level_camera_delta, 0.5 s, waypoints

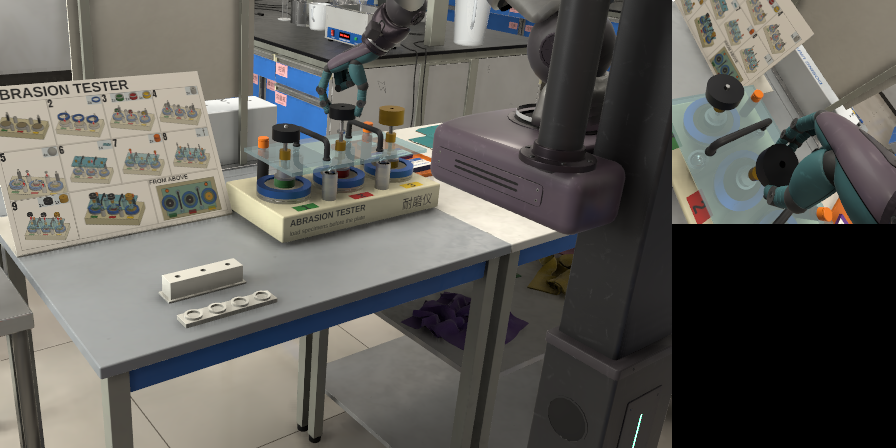R 32 363 1472, 1 100 -1, -93 2 37, 45, tips 15 13 124, 24 73 125, 6 73 125, -10 43 56, -22 42 51. Base. Camera 584, 2 39 92, 100 -6 0

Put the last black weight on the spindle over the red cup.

R500515500500500500485t500522497i499489498m501491498r500500500l500500500 B500500500
